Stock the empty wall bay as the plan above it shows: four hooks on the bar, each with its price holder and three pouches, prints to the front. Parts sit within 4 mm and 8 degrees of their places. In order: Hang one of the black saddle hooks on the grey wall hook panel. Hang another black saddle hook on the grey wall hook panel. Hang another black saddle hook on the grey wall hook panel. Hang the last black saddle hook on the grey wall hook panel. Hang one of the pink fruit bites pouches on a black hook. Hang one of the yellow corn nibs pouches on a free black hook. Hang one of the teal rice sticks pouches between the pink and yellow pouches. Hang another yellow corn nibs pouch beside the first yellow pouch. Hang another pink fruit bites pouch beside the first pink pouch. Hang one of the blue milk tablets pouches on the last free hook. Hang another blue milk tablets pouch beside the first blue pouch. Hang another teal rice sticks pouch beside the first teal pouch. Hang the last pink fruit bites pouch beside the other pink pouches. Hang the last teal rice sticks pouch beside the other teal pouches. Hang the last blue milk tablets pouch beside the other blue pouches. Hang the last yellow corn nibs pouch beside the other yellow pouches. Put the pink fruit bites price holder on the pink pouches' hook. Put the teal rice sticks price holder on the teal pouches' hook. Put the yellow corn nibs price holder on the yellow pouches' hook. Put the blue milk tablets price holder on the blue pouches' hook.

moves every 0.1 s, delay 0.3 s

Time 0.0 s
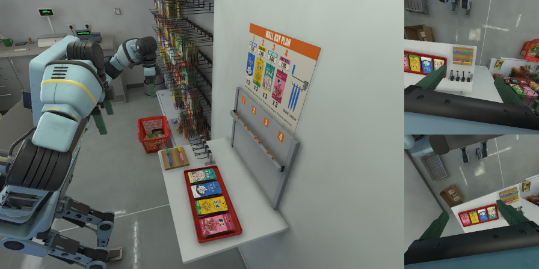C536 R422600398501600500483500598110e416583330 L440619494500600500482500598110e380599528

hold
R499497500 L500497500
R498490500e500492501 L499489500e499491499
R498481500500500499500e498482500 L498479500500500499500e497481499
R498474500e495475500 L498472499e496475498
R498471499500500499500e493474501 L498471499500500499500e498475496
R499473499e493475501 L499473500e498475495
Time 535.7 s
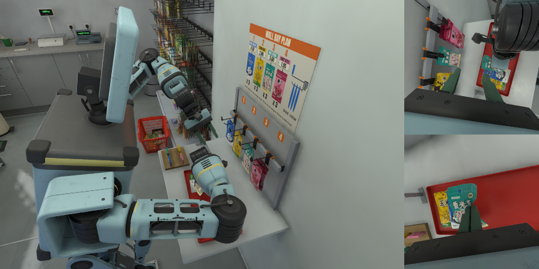C536 R510697419525593526533517407001e517634332 L510648434551584480414548480050e440584507

R505471503519492471500
R505471502518494471500
R504472500517495470500e496515489
R504471499516496469500e496514492
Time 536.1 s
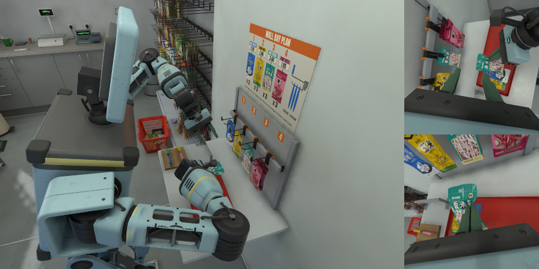C536 R512684420552564557554527420001e518634322 L510648434551584480414548480050e440584507

R503473499515497470500e496514494
R502478498512498476500e497511497
R501486498508499483500
R502493499504500491500
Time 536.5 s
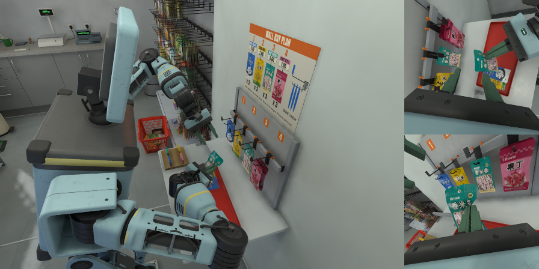C536 R514673420565527571568521430001e516640316 L510648434551584480414548480050e440584507

hold
R501500500
R500500500500500499500
hold
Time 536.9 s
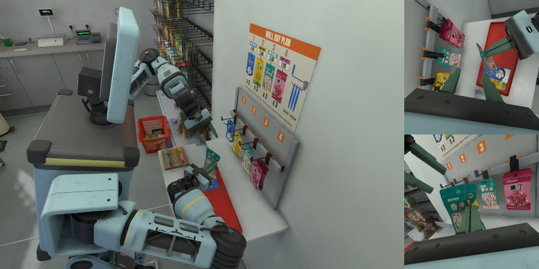C536 R514666420567499574574512434001e515643315 L510648434551584480414548480050e440585507

hold
hold
hold
hold
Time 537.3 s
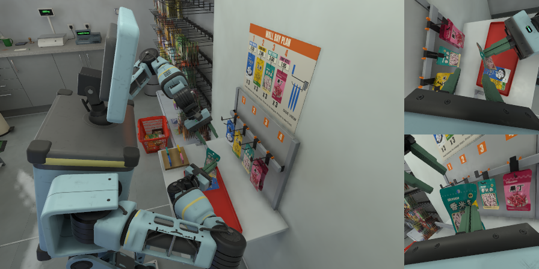C536 R514666420567499574574511434001e515643315 L510648434551584480414548480050e440585507

hold
hold
hold
hold
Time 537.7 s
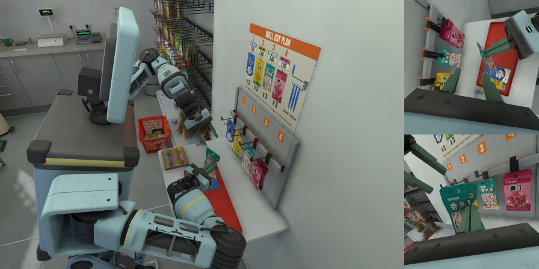C536 R514666420567499574574511434001e515643315 L510648434551584480414548480050e440585507

hold
hold
hold
hold
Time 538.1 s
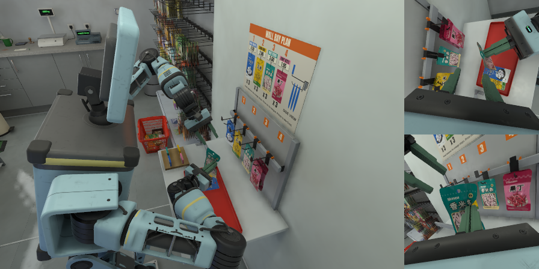C536 R514666420567499574574511434001e515643315 L510648434551584480414548480050e440585507

hold
hold
hold
hold
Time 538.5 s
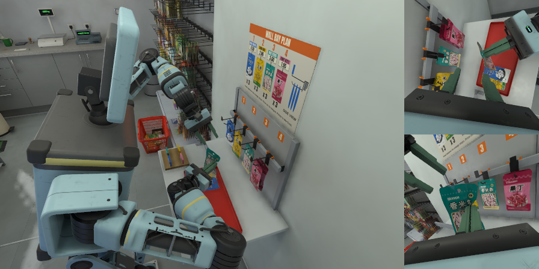C536 R514666420567499574574511434001e515643315 L510648434551584480414548480050e440585507

hold
hold
hold
hold
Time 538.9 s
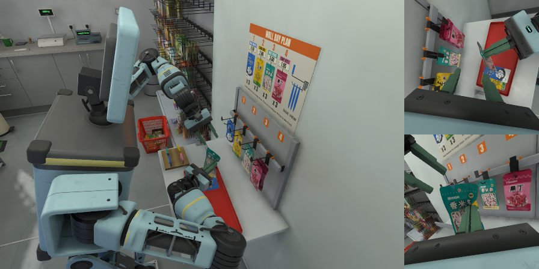C536 R514666420567499574574511434001e515643315 L510648434551584480414548480050e440585507

hold
hold
hold
hold
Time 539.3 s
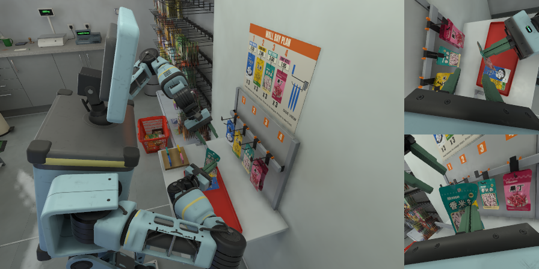C536 R514666420567499574574511434001e515643315 L510648434551584480414548480050e440585507

hold
hold
hold
hold
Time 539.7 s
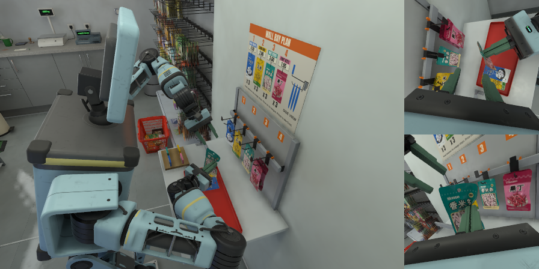C536 R514666420567499574574511434001e515643315 L510648434551584480414548480050e440585507

hold
L499501499498497504500
L498502497497493510500
L498503494496489517500e511484482
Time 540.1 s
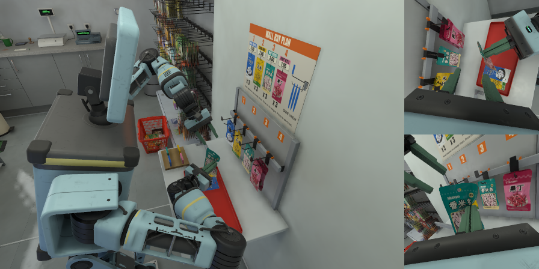C536 R514666420567499574574511434001e515643315 L510648434551584480414548480050e440585507

L498503493496486521500e513478475
L498501491495484523500e515485477
L497502491494483525500e518493478
L497503491494484524500e518494477
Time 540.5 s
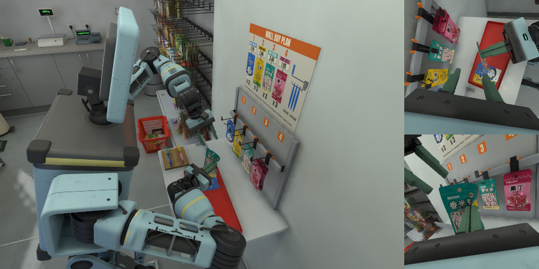C536 R514666420567499574574511434002e515643315 L509649433538591481411530467050e442582504

R500501500 L497508490495485522500e517496478
L498514491497490515500e515500482
L499521492499495507500e511501487
L499521494e507501492
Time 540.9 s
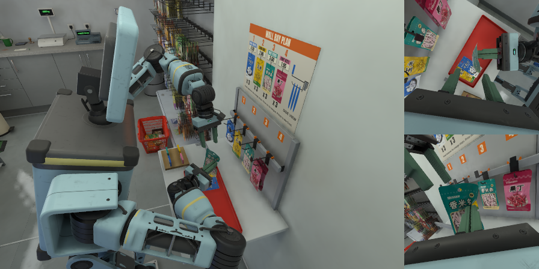C536 R514666420567499574574511434002e515643315 L508650429508597479417495445050e450577494

L500516496500500500460e504500495
L500510499500500500460e503501497
L500504499500500500460e500499499
L500500500500500500472
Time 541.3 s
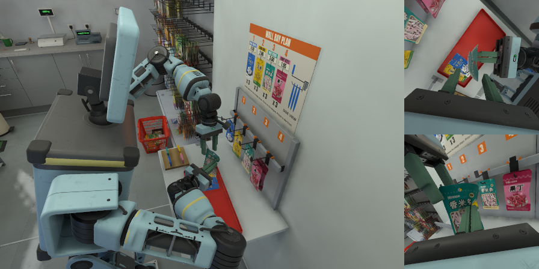C536 R514666420567499574574511434002e515643315 L507658425500598478422486439050e455577488

hold
hold
L500500500500500500495
hold
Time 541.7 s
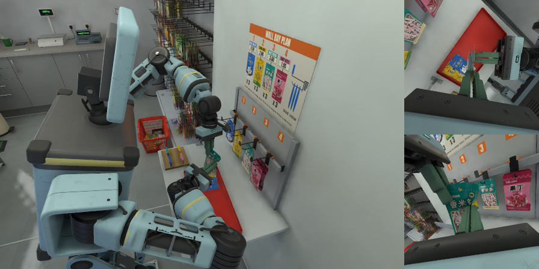C536 R514666420567499574574511434002e515643315 L507660425499597478422486439005e456577487

hold
hold
hold
hold
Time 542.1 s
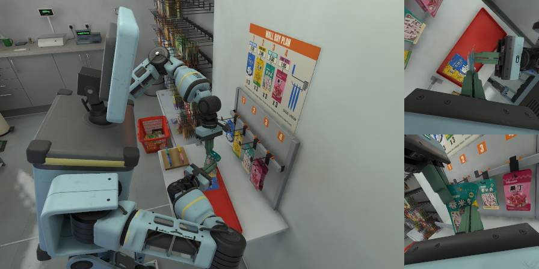C536 R514666420567499574574511434002e515643315 L507660425499597478422486439002e456577487

hold
R500500500500500500529
hold
hold
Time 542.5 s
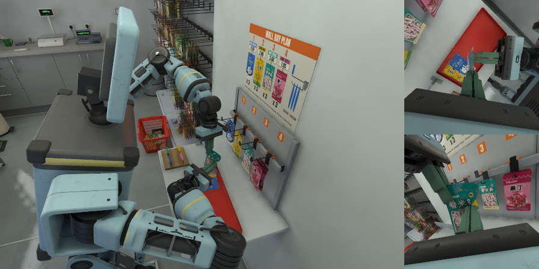C536 R514666420567499574574511434001e515643315 L507660425499597478422486439002e456577487

hold
R499500499 L502500501
R496500496 L505501504499499500500
R492500492 L511503509499497500500
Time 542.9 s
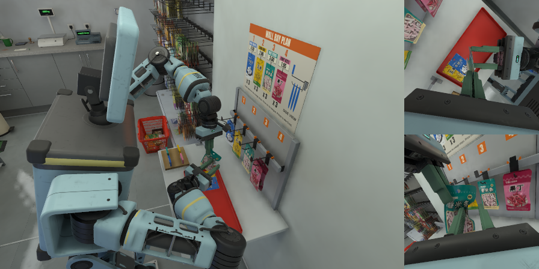C536 R514666420567499574574511434030e515643315 L507660425499597478422486439002e456577487

R488500489500497499500 L519505514500496499500
R486499493500493497500 L526507518500495499500
R489497505501488493500 L533510520499494499500
R494496520501485492500e503489504 L537510521499494498500e511516497
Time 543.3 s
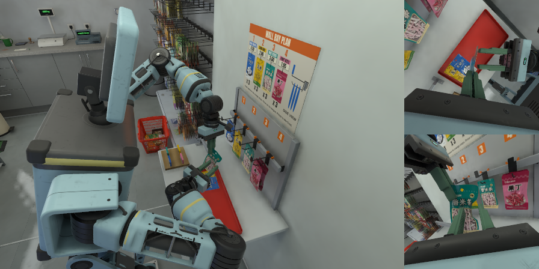C536 R512666417567499575574511434030e515644314 L511661428500597477424485437002e456579488

R500496532501487493500e505489517 L534509518500495498500e511513494
R504496535501491494500e504494524 L528506513500496499500e510512494
R504498528501495496500e503498520 L520504509500497499500e508510495
R503498517501497498500 L512502505500498499500
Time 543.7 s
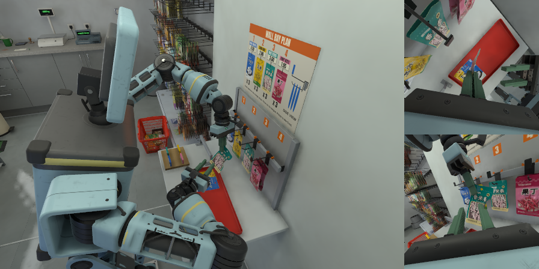C536 R508665421552492585585504448030e515641311 L525665436503597476429485431002e460585488

R501499507 L505500501
R500500502
hold
hold
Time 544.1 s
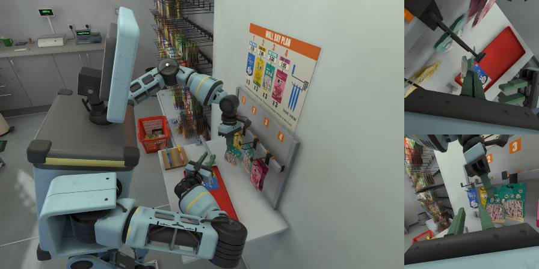C536 R509664432545488588589500454030e517640320 L532667440505597476431486429002e463589486

hold
hold
hold
hold
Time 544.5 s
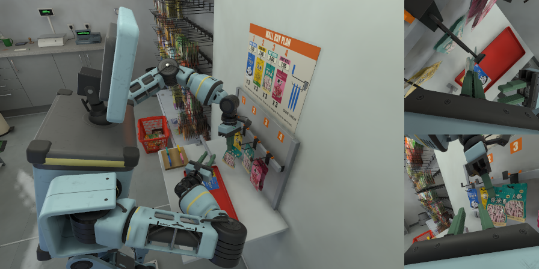C536 R509664432545488588589500454030e517640320 L532666440505597476431486429002e464590486

hold
hold
hold
hold
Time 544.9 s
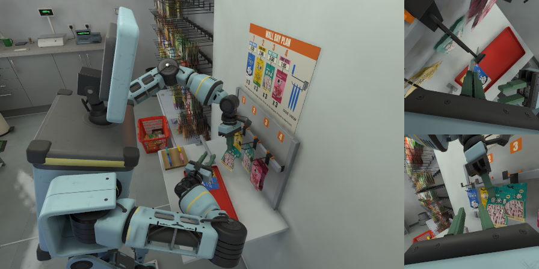C536 R509664432545488588589500454030e517640320 L532666440505597476431486429002e463590486

hold
hold
hold
L502499499499503501500
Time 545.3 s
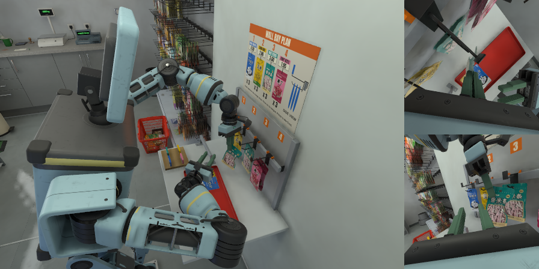C536 R509664432545488588589500454030e517640320 L532666440505597476431486429002e463590486

L505497498498506502500
L508496496497510502500
L511495496497512503500
L511495497497511503500
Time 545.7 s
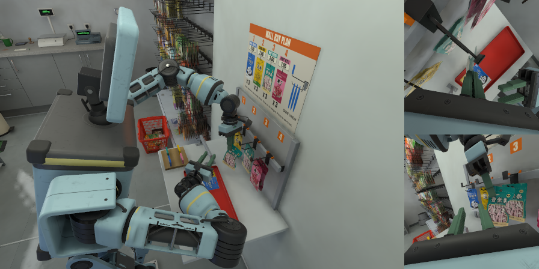C536 R509664432545488588589500454030e517640320 L533666439504597475429485431002e464590485

L509497499498507502500
L506499500499504501500
L503499501
hold
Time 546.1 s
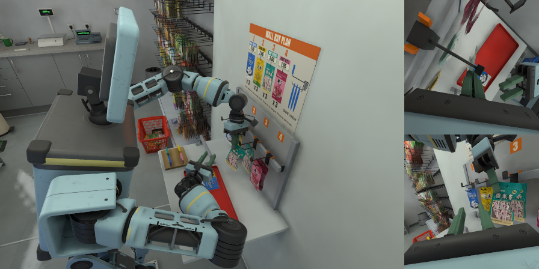C536 R509664432545488588589501454030e517640320 L537664438495596471421479443002e468596481

hold
hold
hold
hold
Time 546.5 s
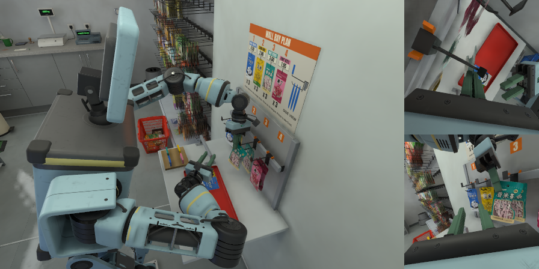C536 R509664432545488588589500454030e517640320 L538664439494595470419478445002e470597480

hold
hold
hold
hold
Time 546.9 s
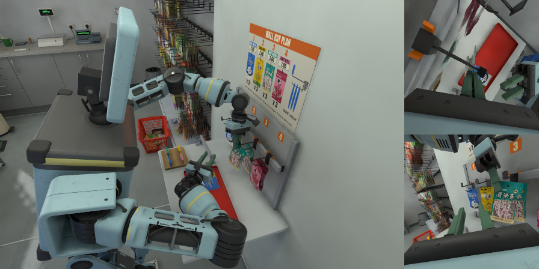C536 R509664432545488588589500454030e517640320 L538664439494595470419478445002e470597480

L502500501
L503501502
L504502502
L505502502
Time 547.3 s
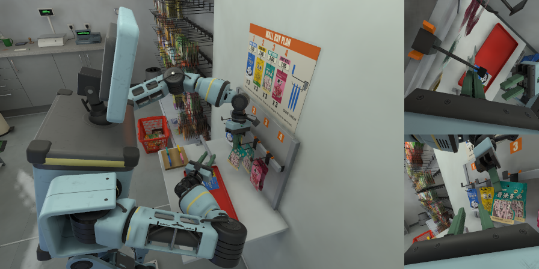C536 R509664432545488588589500454030e517640320 L539664439494595470419478445002e470597480

L505502502
L504503502
L504503501
L504503501
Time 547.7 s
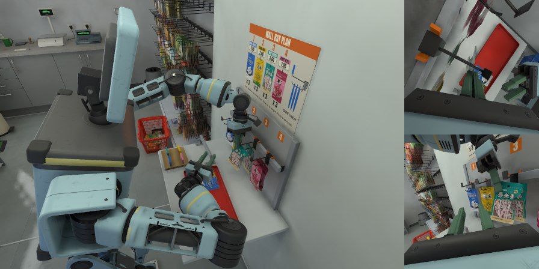C536 R509664432545488588589500454030e517640320 L540664439494595470419478445002e471599479

hold
hold
hold
hold
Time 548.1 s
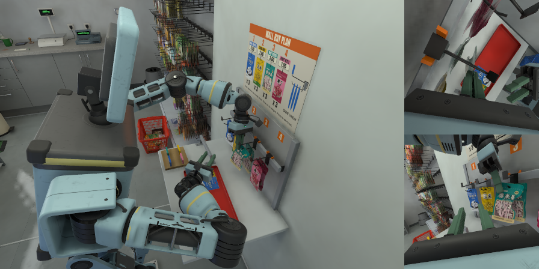C536 R509664432545488588589501454030e517640320 L542666440494595470420478445002e472601477

hold
hold
hold
hold
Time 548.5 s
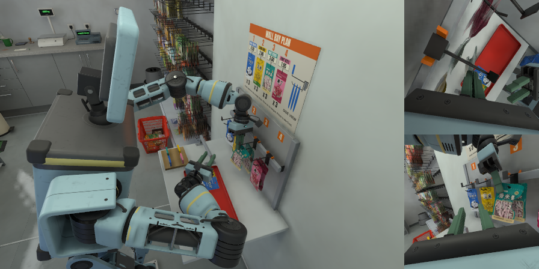C536 R509664432545488588589500454030e517640320 L542666440494595470419478445002e472601477

hold
R499505500495500507494 L502501501500502497500
R498510501489500516500 L504502502501504494500
R498515502484502523500e505475505 L506502502502506492500
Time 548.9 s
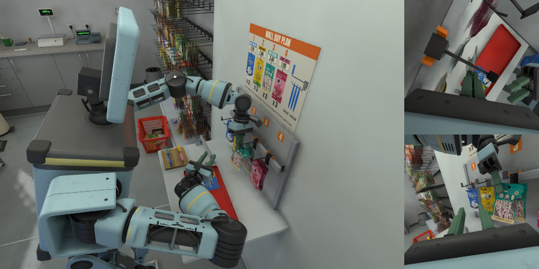C536 R509664432545488588589500454030e517640320 L542666440494595470419478445002e472601477

R497519502481503528500e506467510 L508503503502508490500
R496521502479504530500e505458517 L508503504502508490500
R496524500479506529500e503458521 L508502504502508492500
R497525499479508528500 L508501503502508493500
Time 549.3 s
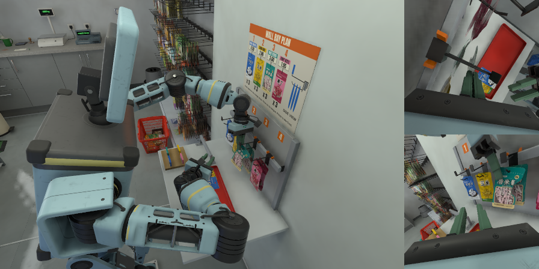C536 R509669433546516587586514452024e518634321 L544666441501596472414487450002e471600479

R497528498478509527500 L508502502502507494500
R497527498478510525500 L506500502501505495500
R497528497478512524500e494479531 L505500502501503497500
R498530497477514523500e496502527 L503500502501502498510
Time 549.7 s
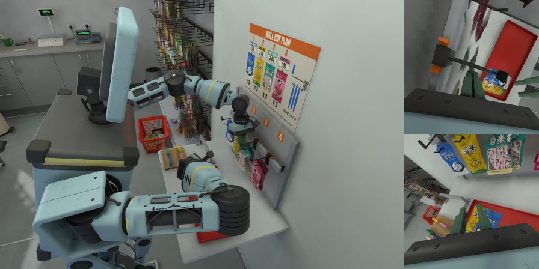C536 R507680433538559571571531437024e519618329 L547668442509596474408498461002e470600480

R500535497473516524500e497532527 L501500500501502498506
R498540495470518525500e494544533 L499501499500501499500
R496536495473516521500 L498500499500500500505e499496500
R497527497479512515500 L497499500500500500511e499495500
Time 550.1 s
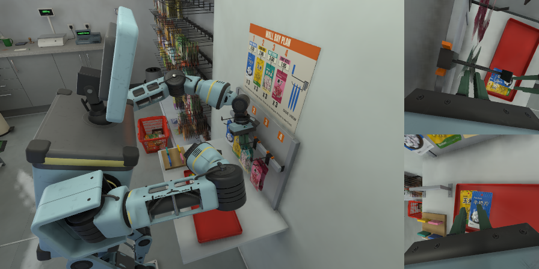C536 R507693432523589539547525415024e517611341 L549667443513596475406503465011e470601480

R499514498488507508500 L497499499
R499506498495503503500 L496502499
L498496500
L498492501
